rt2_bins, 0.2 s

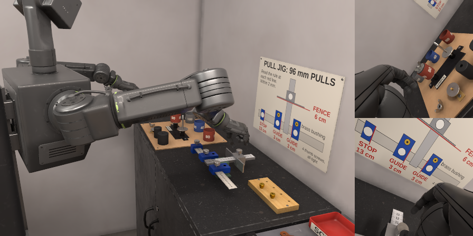R 646 -174 116, 29 1 -96, 79 -56 24, 18, tips 13 18 104, 13 61 105, 5 37 62, -9 34 56, -18 33 50. L 512 380 161, 32 12 -94, -90 36 -26, 53, tips 12 -6 104, 20 -72 105, 5 -72 106, -8 -34 56, -18 -33 50. Base. Camera -132 -866 561, 55 77 -33, 81 -58 2

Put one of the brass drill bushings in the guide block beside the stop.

0 127 128 130 131 97 127 199 128 128 128 128 128 128 128 128 128 128 128 128 128 128 128 128 128 128 128 128 128 86 128 128 128 128 128 128 128 128 128 128 128 128 128 128 128 128 128 128
